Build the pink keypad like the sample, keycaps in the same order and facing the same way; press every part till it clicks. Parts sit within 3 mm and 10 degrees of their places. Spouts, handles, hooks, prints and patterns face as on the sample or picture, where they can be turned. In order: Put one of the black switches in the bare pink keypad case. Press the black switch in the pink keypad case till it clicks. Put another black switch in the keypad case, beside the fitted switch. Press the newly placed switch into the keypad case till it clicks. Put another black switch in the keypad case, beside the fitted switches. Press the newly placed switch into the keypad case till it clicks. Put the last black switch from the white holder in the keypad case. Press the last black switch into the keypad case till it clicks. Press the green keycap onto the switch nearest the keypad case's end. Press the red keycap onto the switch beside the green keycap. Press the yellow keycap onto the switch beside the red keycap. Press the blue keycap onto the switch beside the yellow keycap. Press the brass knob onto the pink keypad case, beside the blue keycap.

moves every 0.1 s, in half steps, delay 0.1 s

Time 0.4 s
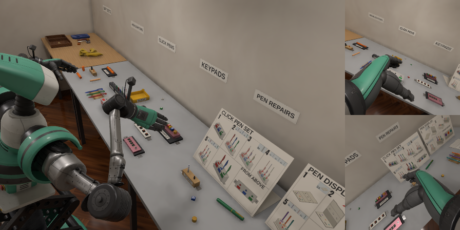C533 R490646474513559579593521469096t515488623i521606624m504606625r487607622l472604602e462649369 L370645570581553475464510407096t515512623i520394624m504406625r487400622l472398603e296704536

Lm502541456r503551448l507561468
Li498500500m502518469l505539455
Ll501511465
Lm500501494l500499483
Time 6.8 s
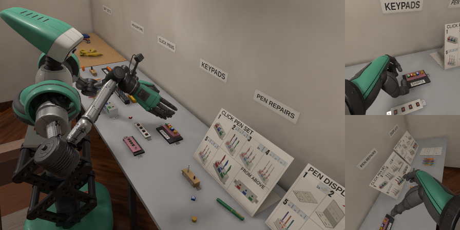C533 R501627471550560563566520428096t515488623i521606624m504606625r487607622l472604602e421631390 L484680562536584458418507443013t517474606i518436607m506456573r490460566l479461559e381687608

L496592437528504522500t500500501r500500501l500500501
L489594445529504524500
L481594456530504525500
L475590463530504525500
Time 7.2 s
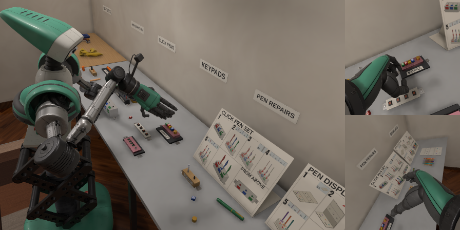C533 R501627471550560563566520428096t515488623i521606624m504606625r487607622l472604602e421631390 L483700551520595476416504447014t517473607i517432608m506456575r490460566l479461560e389689600

L472584474528504522500e523500475
L471574481528504520500
L476558487521504516500
L482540491514504511500
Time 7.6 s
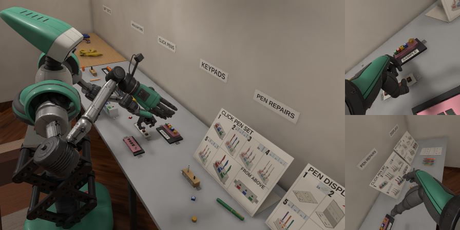C533 R501627471550560563566520428096t515488623i521606624m504606625r487607622l472604602e421630390 L478716546504600495414501450014t517473607i517432608m506456575r490460566l479461560e392690594

L490522498507502505500
L495508498504500503500
hold
L497500499
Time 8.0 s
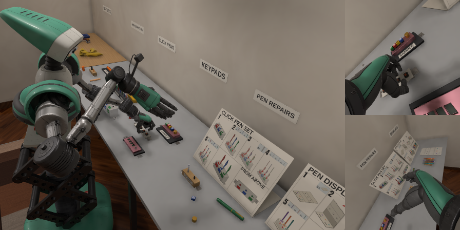C533 R501627471550560563566520428096t515488623i521606624m504606625r487607622l472604602e421630390 L476720546500600500413500450014t517473607i517432608m506456575r490460566l479461560e393691592

hold
hold
hold
L496502500
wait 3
L501506502
L504514505
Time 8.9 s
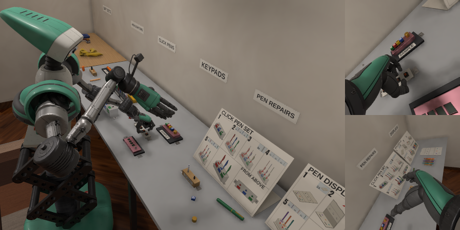C533 R501627471550560563566520428096t515488623i521606624m504606625r487607622l472604602e421630390 L476720546500600500413500450014t517473607i517432608m506456575r490460566l479461560e393691592

L505522506
L504524505
L501518502
L499508498499500498500
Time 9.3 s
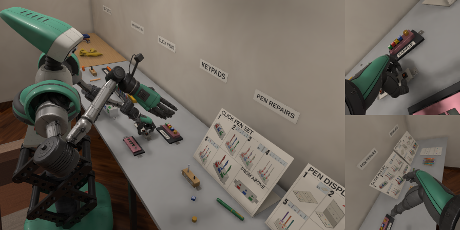C533 R501627471550560563566520428096t515488623i521606624m504606625r487607622l472604602e421630390 L477725547500600500413500450014t517473607i517432608m506456575r490460566l479461560e392691592

L497502499
hold
Lt500497500i500503500
L497506499t500495500i500505500
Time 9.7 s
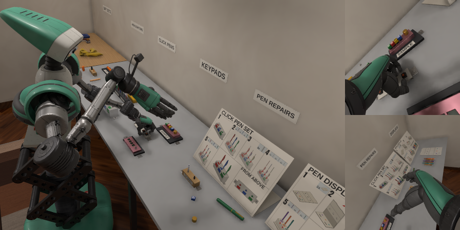C533 R501627471550560563566520428096t515488623i521606624m504606625r487607622l472604602e421630390 L477725547500600500413500450014t517473607i517432608m506456575r490460566l479461560e392691592

L497512499i500505500
L497512499i501505500
Li501505500
Lt501499500i501505500
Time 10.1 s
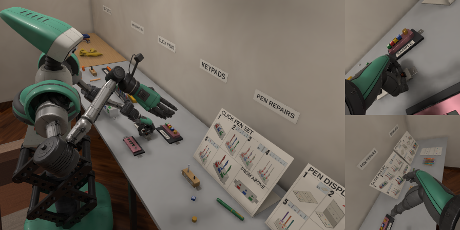C533 R501627471550559563566520428096t515488623i521606624m504606625r487607622l472604602e421630390 L478726547501600500413501450006t517468607i518438608m506457574r490460566l479461560e391692592

Lt500498500i500505500
Lt501499500i499500500
Lt500499499i500501499m500500499r500500499l500500499
Lt501497498i501503498m500500497r500500497l500500497
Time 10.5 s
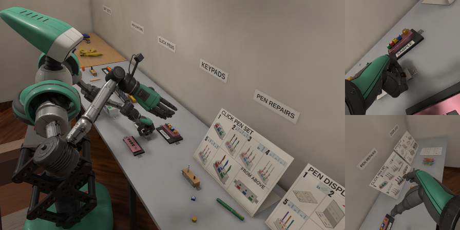C533 R501627471550560563566520428096t515488623i521606624m504606625r487607622l472604602e421630390 L478726547501600500413501450004t517468607i518441608m506456574r490460566l479461560e391692592

Lt501495497i501506497l501500497
L497502499m500500497r500500497
L497490499t500495498i501507498m500500497r500500497l501499497
L496476495m500500497
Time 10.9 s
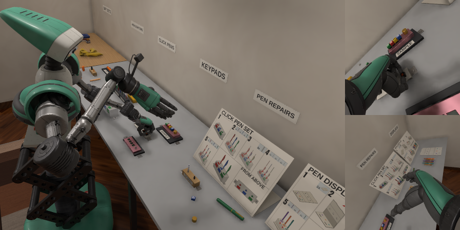C533 R501627471550560563566520428096t515488623i521606624m504606625r487607622l472604602e421630390 L477726547500600500413500450003t518467606i518441607m506456571r490460563l479461557e391692592

L485464478m500500497r500500497l500500498
L473462458500498500500m500500497r500500497l500500498
L459470433e524504464
L448482416i501506496m500500497r500499497l500499498e522506454
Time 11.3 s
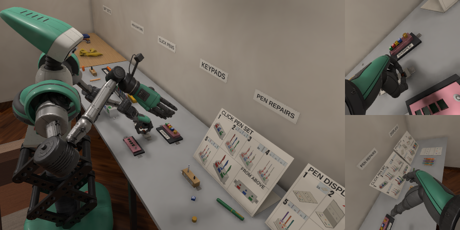C533 R501627471550560563566520428096t515488623i521606624m504606625r487607622l472604602e421630390 L474719541500600500414500449003t518467606i518441608m506456567r491460559l479460554e393692590

L445494411500498500500e517510447
L448506416m500500497r499499498
L460518437m500499498r499499499l500499499
L474522461
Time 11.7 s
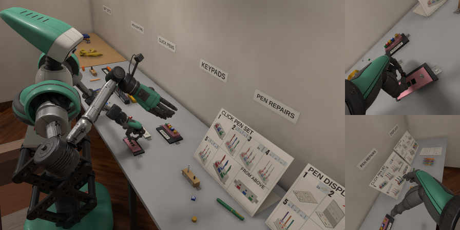C533 R501627470550560563566520428096t515488623i521606624m504606625r487607622l472604602e421631390 L464719524501600500414500449003t518467606i518441608m506456564r490459557l479459552e395694581

L487518482
Lr500499499
hold
hold
L497504499507500501500
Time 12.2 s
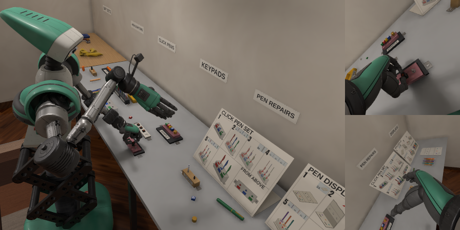C533 R501627471550560563566520428096t515488623i521606624m504606625r487607622l472604602e421631390 L462721520500600500414500449004t518467606i518441608m506455563r490458556l478458551e394696577

L496506497512498501500
L498508496510498502500
L499512498
L498514501
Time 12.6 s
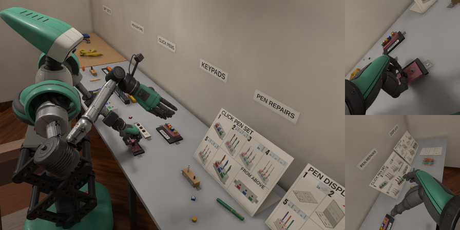C533 R501627470550560563566520428096t515488623i521606624m504606625r487607622l472604602e421630390 L462722520499600505415502448004t518467606i518441608m506455563r490458556l478458551e396695575

L496512502
hold
L497504499
hold
